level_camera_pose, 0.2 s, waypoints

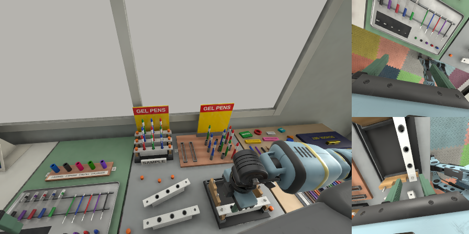R 199 532 215, 0 100 0, 19 0 -98, 46. L -447 411 88, -1 100 0, 96 1 27, 110. Base. Head -16 36. Camera 648, 0 59 81, 100 0 0
R550633304500600500519500402046 L388603272499600500596501527110 B500500500 E500500

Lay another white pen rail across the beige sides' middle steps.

R538635302500600500520500402046
